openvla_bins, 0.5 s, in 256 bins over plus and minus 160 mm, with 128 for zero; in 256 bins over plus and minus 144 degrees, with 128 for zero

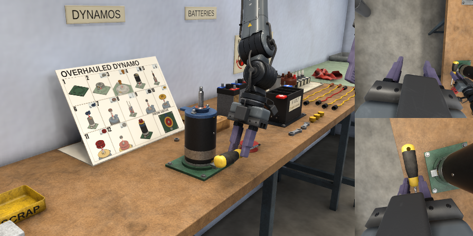R 163 87 897, -27 96 1, -72 -21 66, 26. L 307 -62 527, -27 96 7, -62 -23 75, 56. Base. Camera 427, -1 -95 -30

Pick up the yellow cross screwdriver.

128 127 128 128 128 128 0 128 128 128 128 128 128 152 110 140 119
